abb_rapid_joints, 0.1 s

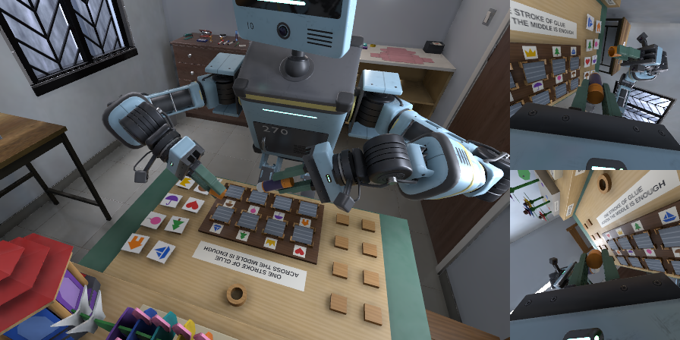R joints 112 48 -64 105 -68 58 -101, 532 -86 1050, 15 82 -56, -35 -48 -80, 25. L joints 116 47 -70 112 120 -52 53, 479 45 1064, 3 -87 -50, -12 -50 86, 24. Torso joints 355. Base. Camera 880 101 1434, -74 -22 -64, -30 95 2
T_ROB_R: MoveAbsJ [111.8,47.7,-64.2,105.4,-67.8,58.4,-101.3], vmax, fine, tool0;
T_ROB_R: g_MoveTo 25.0;
T_ROB_L: MoveAbsJ [116.1,47.2,-69.6,111.8,119.6,-52.0,53.2], vmax, fine, tool0;
T_ROB_L: g_MoveTo 23.7;
Set_torso [355.3];
Set_base [0.0,0.0,0.0];

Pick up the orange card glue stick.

T_ROB_R: MoveAbsJ [116.2,42.6,-69.7,99.5,-74.1,66.7,-105.8], vmax, fine, tool0;
T_ROB_R: g_MoveTo 16.1;
T_ROB_L: MoveAbsJ [122.3,45.4,-75.0,111.8,113.8,-61.0,60.7], vmax, fine, tool0;
T_ROB_L: g_MoveTo 15.3;
Set_base [-0.2,-0.1,0.0];
